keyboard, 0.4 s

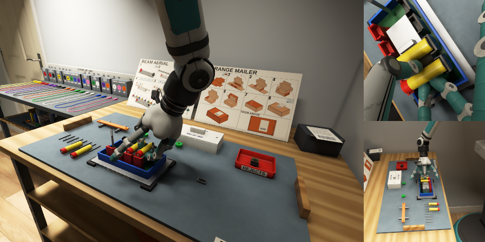R -82 262 416, -43 88 20, 78 47 -41, 18, tips 0 -18 147, 100 -33 140, 9 13 146, -9 14 145, -89 -29 145. Base. Camera 338, 2 38 92, 100 -5 0

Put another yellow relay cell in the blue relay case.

> r3 s1 z6 thumb 0 -4 0 middle 2 2 0 ring -2 2 0 little -1 0 -1
